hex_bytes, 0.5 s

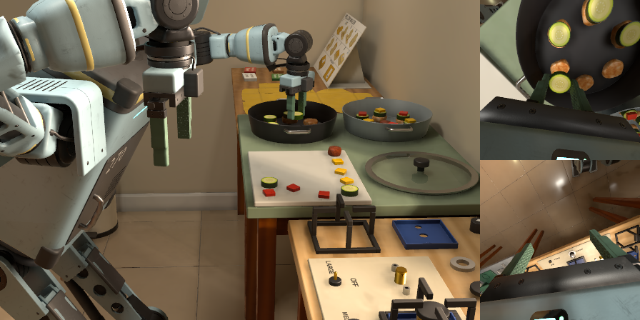R -100 318 883, 0 100 0, 19 0 98, 110. L 166 547 1780, 0 100 0, 66 0 75, 40. Base. Camera 629, 0 36 93, 100 0 0

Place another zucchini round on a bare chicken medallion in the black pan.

80080080080080080000081B7F29D9800800800A51800800800
